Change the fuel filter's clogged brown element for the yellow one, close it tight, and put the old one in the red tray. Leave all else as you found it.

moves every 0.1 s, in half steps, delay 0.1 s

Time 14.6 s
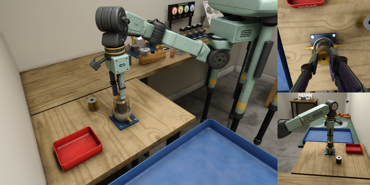C533 R479583379500600500440500580024e515551457

R498500500500388500500
R498500500500384500500
R498500500500384500500
R498500500500386500500
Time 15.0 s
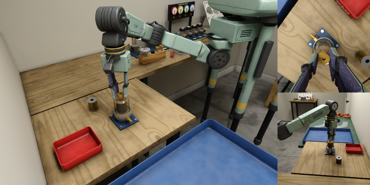C533 R479583379500600500401500511024e514553456

R498500500500386500500
R498500500500386500500
R498500498500386500500e502496498
R498500498500384500500
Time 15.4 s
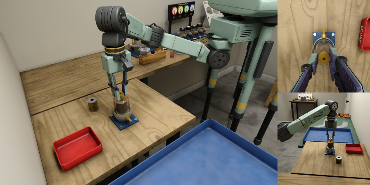C533 R479583380500600500425500434024e514555456

R498500498500388500500
R498500498500386500500
R500500498500386500500
R500500498500386500500e504490502
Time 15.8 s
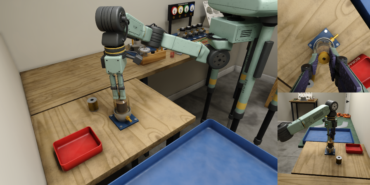C533 R479583380500600500498500400024e513556456

R500500498500388500500
R500500500500390500500
R500500500500404500500
R500500500500426500500
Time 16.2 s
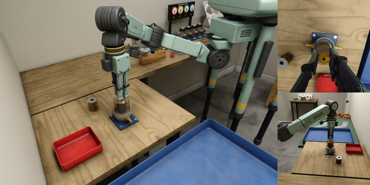C533 R479583380500600500570500429024e514555456

R500500498500456500500
hold
hold
R500500500500500500500
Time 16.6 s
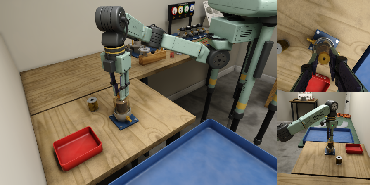C533 R479583379500600500587500450024e513556456

R500500500500504500510
R500500500500528500509
R500500500500556500500
R500500500500584500500
R500500500500604500500
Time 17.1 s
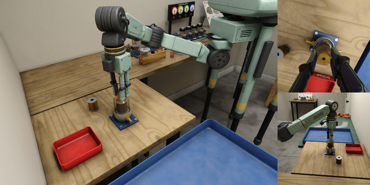C533 R479583379500600500575500434033e513556456

R500500500500612500500
R500500500500616500500
R500500500500616500500
R500500500500614500500
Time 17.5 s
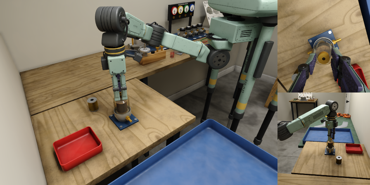C533 R479583379500600500507500400033e514553456

R500500500500614500500
R500500500500614500500
R500500500500616500500
R500500500500612500500
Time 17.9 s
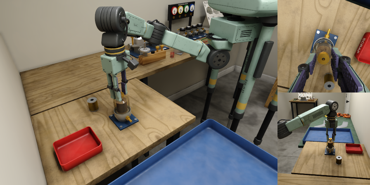C533 R479583379500600500431500428033e515551456

R500500500500612500500
R500498500500612500500
R500500502500612502500
R500500500500616502500
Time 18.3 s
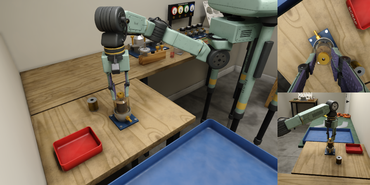C533 R479583379500600500400500501033e517548457

R500500500500612500500
R500500500498616500500
R500500500500614500500e504494502
R500498500500612500500
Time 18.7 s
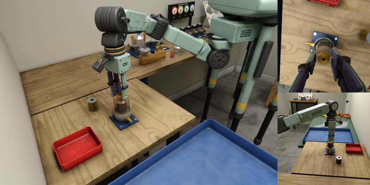C533 R479583379500600500434500575033e518544457

R500500498500612500500e500502500
R500500500500614500500e498504502
R500502500500614500500
R500500502500616500500e496504500
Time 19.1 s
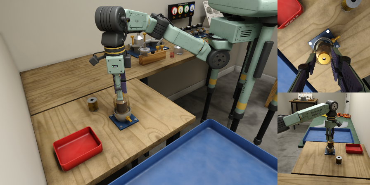C533 R479583379500600500510500600033e518544457

R500498500500614500500
R498500500500614500500
R500500500500616500500e500500498
R502500500500612500500
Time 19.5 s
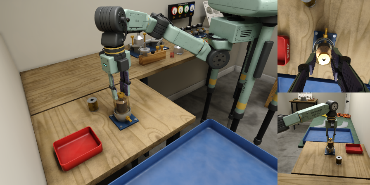C533 R479583379500600500580500560033e519543457

R500502500500594500500e500500500
R500498500500570500482
R500500500500516500500
R498500500500460500500
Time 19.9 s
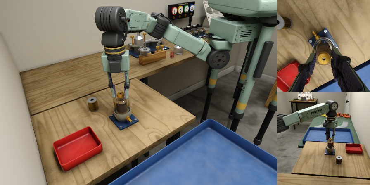C533 R479583379500600500600500496033e519543457

R500500500500418500500
R500500500500396500500
R500500500500388500500
R500500500500386500500
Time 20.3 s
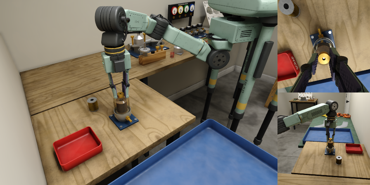C533 R479583379500600500590500543025e518546457

R500500500500384500500
R500500500500386500500
R500500500500384500500
R498500500500388500500
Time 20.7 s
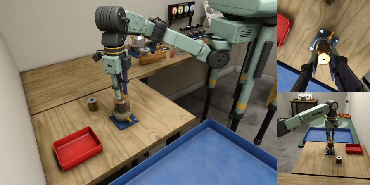C533 R479583379500600500529500596024e516549457

R498500500500386500500
R498500500500384500500
R498500500500386500500
R498500500500386500500
